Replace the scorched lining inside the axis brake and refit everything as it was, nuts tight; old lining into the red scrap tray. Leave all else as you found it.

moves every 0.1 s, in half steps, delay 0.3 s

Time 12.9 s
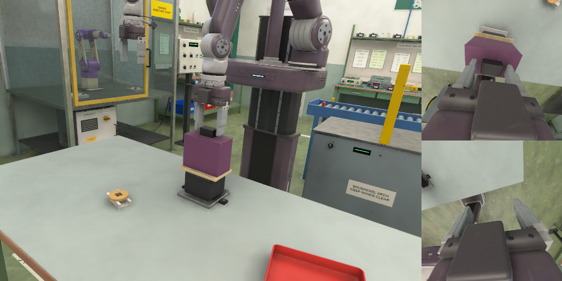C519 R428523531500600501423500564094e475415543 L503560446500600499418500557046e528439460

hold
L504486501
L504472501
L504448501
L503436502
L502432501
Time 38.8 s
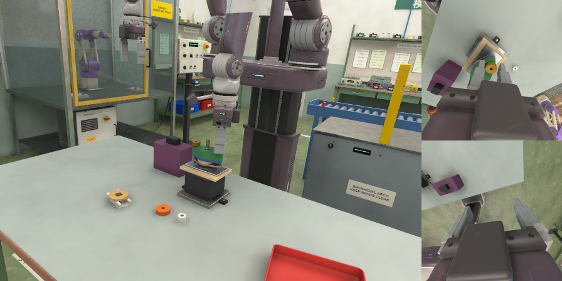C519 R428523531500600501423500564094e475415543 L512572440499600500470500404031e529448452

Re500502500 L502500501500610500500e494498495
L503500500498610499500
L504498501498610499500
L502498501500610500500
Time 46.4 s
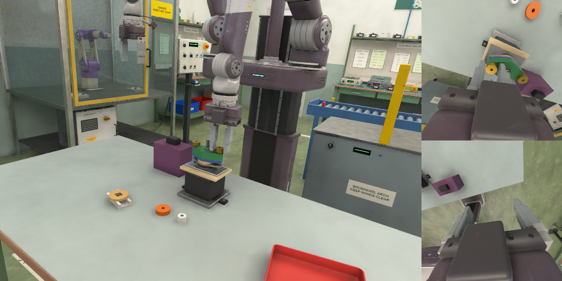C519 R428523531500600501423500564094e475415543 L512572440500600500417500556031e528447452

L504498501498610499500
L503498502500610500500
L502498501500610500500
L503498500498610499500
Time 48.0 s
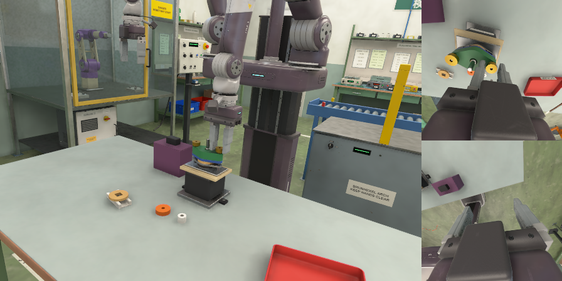C519 R428523531500600501423500564094e475415543 L512572440500600500578500437031e528448452

L504494501500488500500
L504490501500476500500
L504488501500446500500
L504488501500416500500
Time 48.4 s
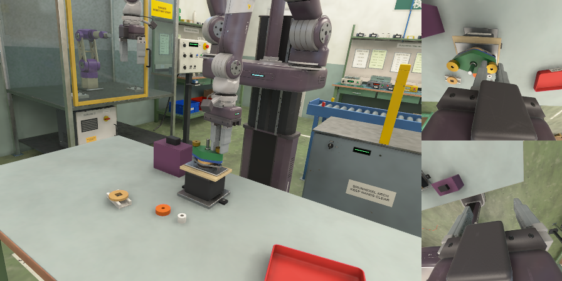C519 R428523531500600501423500564094e475415543 L512572440500600500576500434023e528448452

L504488501502402501500
L503488502502400501500
L503488502500400500500
L502490501500400500500
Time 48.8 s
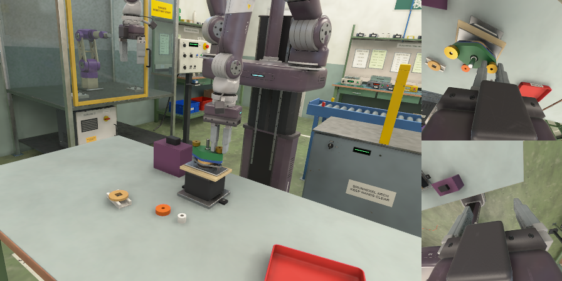C519 R428523531500600501423500564094e476415543 L512572440500600500599500483023e528448452

L502490501502400501500
L502490501500400503500
L502490501500402500500
L502490501500402500500
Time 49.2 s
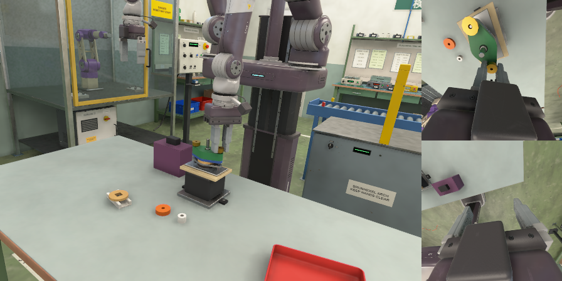C519 R428522531500600501423500564094e476415543 L512572440500600500584500554023e528448452

L500490500500402503500
L500490500500400503500
L500490500502402501500
L500490500502402501500
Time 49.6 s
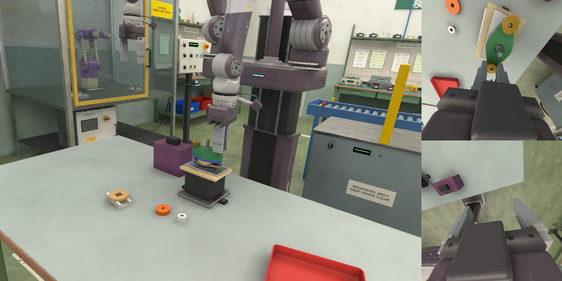C519 R428523531500600501423500564094e476415543 L512572440500600500525500597023e528448452

L500490500500400503500
L501490498500402503500
L501490498500402503500
L501490498500410503500
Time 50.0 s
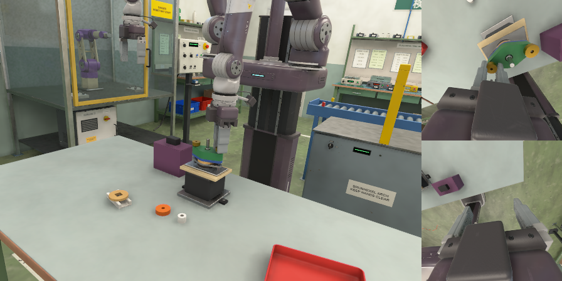C519 R428523531500600501423500564094e475415543 L512572440500600500452500588023e528447452

L501490498500444503500
hold
hold
L501490498499500502500
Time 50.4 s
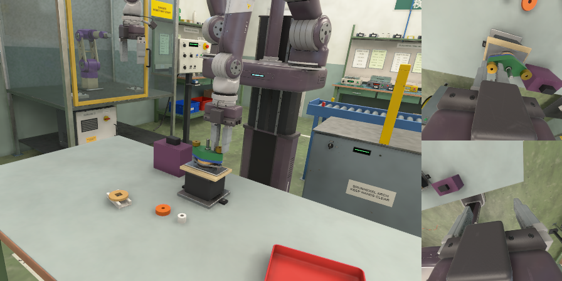C519 R428523531500600501423500564094e475415543 L512572440500600500410500545023e528447452

hold
hold
L502490497499490502500
L502490497499472502500
L502490497499440502500
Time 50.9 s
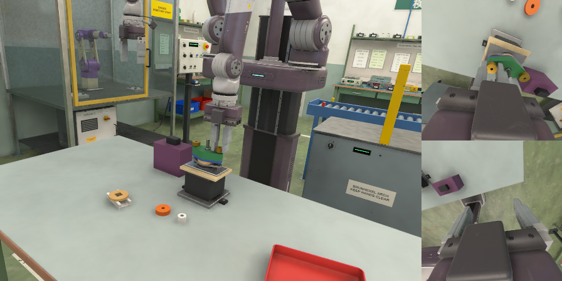C519 R428523531500600501423500564094e475415543 L512572440500600500410500543023e528447452

L502490497500410503500
L502490497500398503500
L502490497499396502500
L502490497499396502500
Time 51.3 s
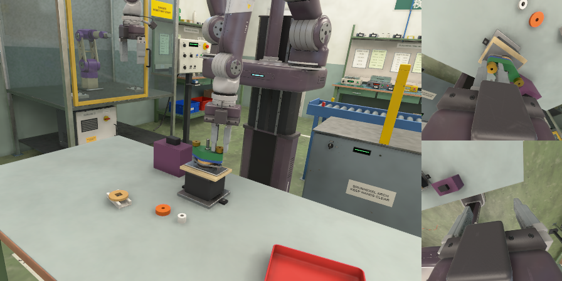C519 R428523531500600501423500564094e475415543 L512572440500600500400500501023e528447452

L502490497499394502500
L504490498499394502500
L504490498499396502500
L504490498500396500500
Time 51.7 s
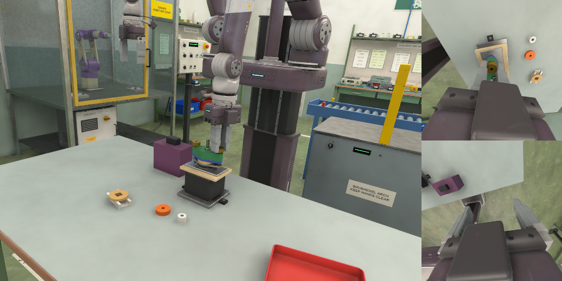C519 R428523531500600501423500564094e475415543 L512572440500600500429500429023e528447452

L504490498500394500500
L506490499499394502500
Re498502499 L506490499500402503500e498492496
L506490499502440501500
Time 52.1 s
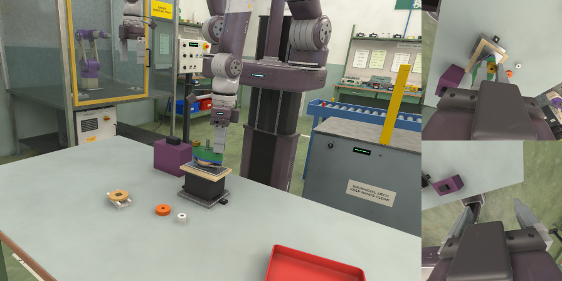C519 R428523531500600501423500564094e476415543 L512572440500600500501500400023e528448452

L504490501500478500500
hold
hold
L504496501500504500510
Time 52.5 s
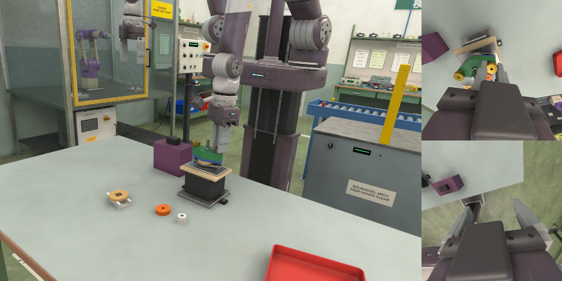C519 R428523531500600501423500564094e476415543 L512572440500600500546500411023e528447451

L504500501500512500509
L504500501500550500500
L504502501498588499500
L503500500498606499500
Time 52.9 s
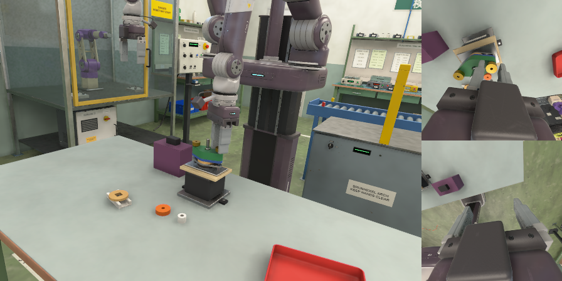C519 R428523531500600501423500564094e476415543 L512572440499600500543500410032e528447451

L502498501500610500500
L502498501500610500500
L504500501498610499500
L504498501498610499500
